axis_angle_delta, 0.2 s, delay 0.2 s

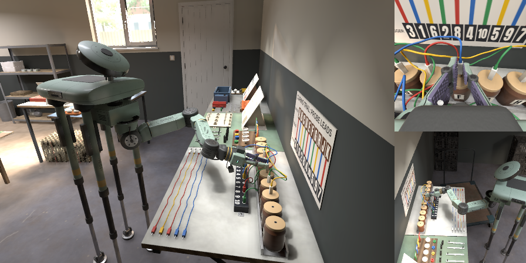R 916 126 973, 86 41 -30, 43 -90 0, 11. Base. Camera 1137 -780 1501, -49 79 -38, 86 51 -3

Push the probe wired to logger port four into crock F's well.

position: 0.2 0.1 -2.0; rotation: -0.39 0.92 0.00 1.8; gripper: 0.0
base: 0.0 0.0 0.0
